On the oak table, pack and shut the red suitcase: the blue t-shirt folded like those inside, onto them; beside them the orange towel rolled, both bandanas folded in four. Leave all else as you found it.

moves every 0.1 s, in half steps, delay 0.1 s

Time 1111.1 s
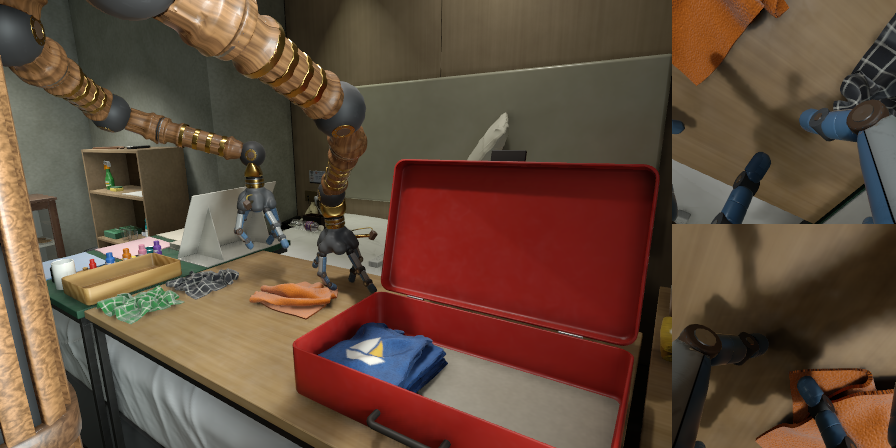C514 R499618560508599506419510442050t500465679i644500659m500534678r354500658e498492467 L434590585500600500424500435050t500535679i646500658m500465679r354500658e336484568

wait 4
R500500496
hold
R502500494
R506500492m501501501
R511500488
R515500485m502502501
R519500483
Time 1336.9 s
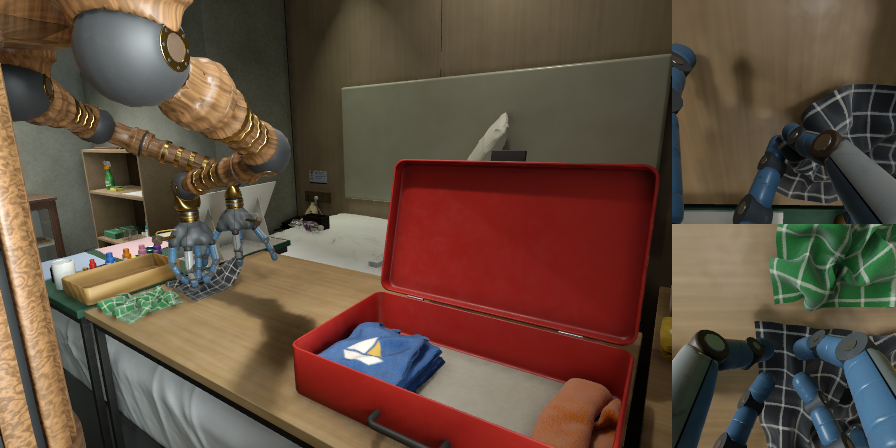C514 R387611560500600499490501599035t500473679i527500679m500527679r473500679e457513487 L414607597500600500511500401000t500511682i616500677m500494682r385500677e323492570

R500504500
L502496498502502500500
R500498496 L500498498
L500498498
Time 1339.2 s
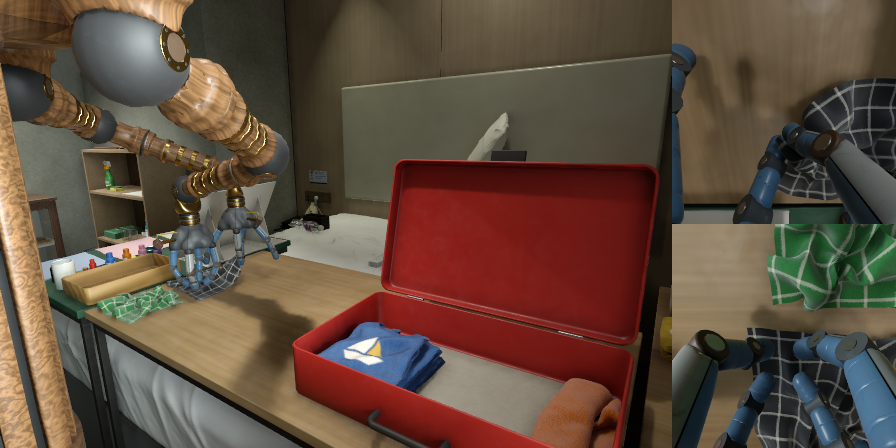C514 R388612560500600500490500599035t500473679i527500679m500527679r473500679e458513486 L415607597500600500510500400000t500511682i616500677m500494682r385500677e324492570

R510508492
R510512492502502500500
R510516494502502500500
R508518494500502500500
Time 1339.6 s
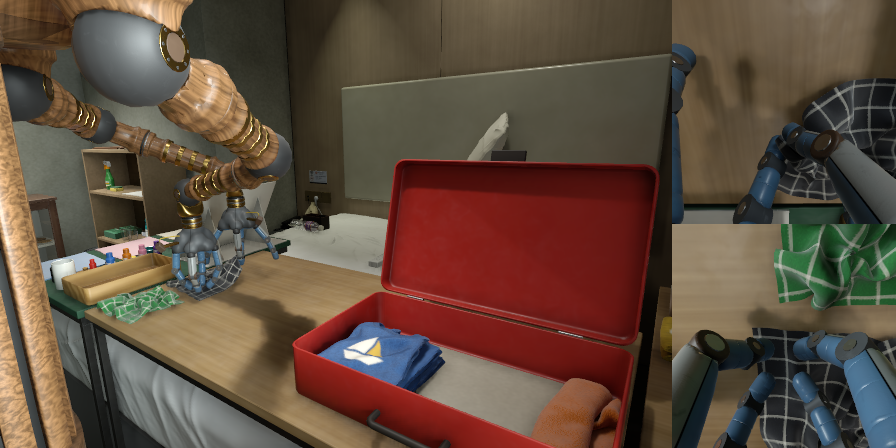C514 R390615559500600501492499600035t500473679i527500679m500527679r473500679e459515486 L415607597500600500510500400000t500511682i616500677m500494682r385500677e324492571

R504516496500504500500
R502510496
R502506496
hold
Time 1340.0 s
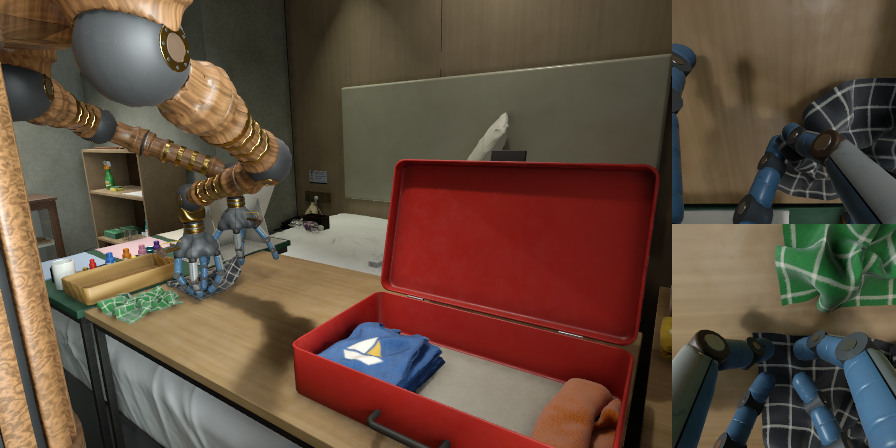C514 R391618559500600500493500600035t500473679i527500679m500527679r473500679e459517485 L415607597500600500510500400000t500511682i616500677m500494682r385500677e324492570

hold
R500498498
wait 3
R500500496
R500502498
R500504498
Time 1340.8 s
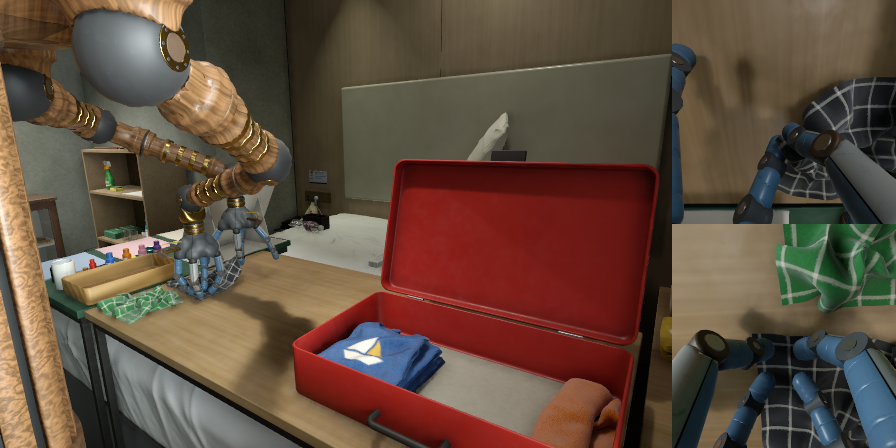C514 R391619559500600500493500600035t500473679i527500679m500527679r473500679e458517485 L415607597500600500510500400000t500511682i616500677m500494682r385500677e324492571

hold
R500502496
R500504496
Ri501500500
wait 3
Rt500502500i498500500m500497500r502500500
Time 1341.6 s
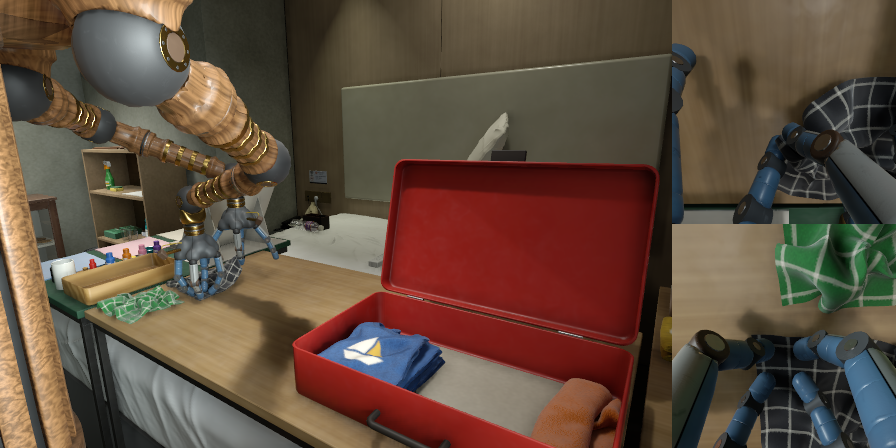C514 R391619559500600500493500600034t500473679i527500678m500527679r473500679e458517485 L415607597500600500510500400000t500511682i616500677m500494682r385500677e324492570

Rt500504500i496500500m500495500r505500500
Rt500504500m500495500
Rt500504500i496500500m500495500r505500500
Rt500504500i496500500m500495500r505500500
Rt500504500i496500500m500495500
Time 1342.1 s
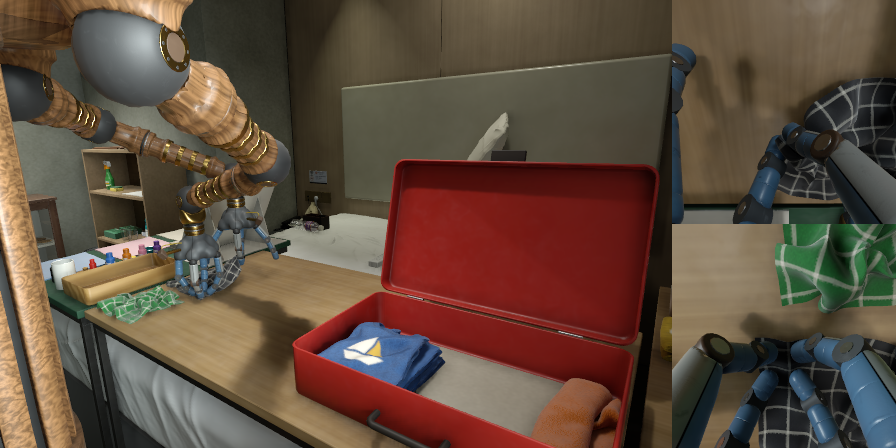C514 R391619559500600501493499600023t500479678i522500678m500521679r479500679e458517485 L415607597500600500510500400000t500511682i616500677m500494682r385500677e324492570

Rt500504500i496500500m500495500r505500500
R500504496t500504500i496500500m500495500r505500500
Rt500504500i496500500m500495500r505500500
Rt500504500i496500500m500495500r505500500
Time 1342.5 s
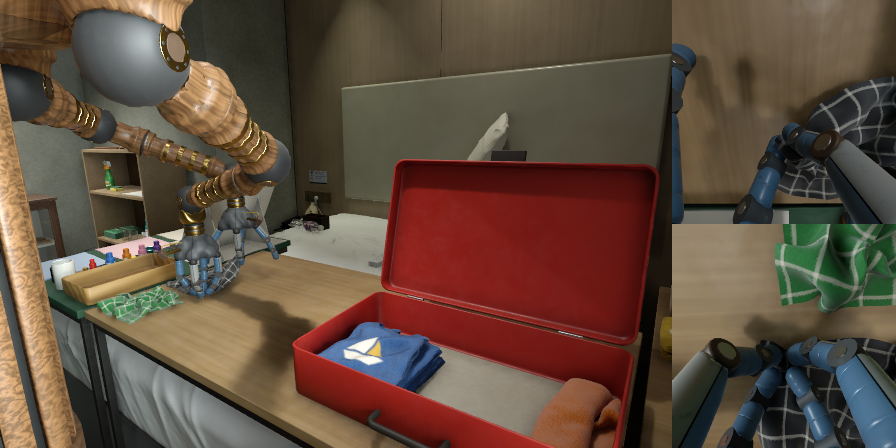C514 R391619559500600501493499600011t500484678i517500678m500515679r484500679e458517485 L415607597500600500510500400000t500511682i616500677m500494682r385500677e324492571

Rt500504500i496500500m500495500r505500500
Rt500504500i495500500m500499500r505500500
R500504494t500505500i495501500r506500500
Rt500505500i494501500r501499500
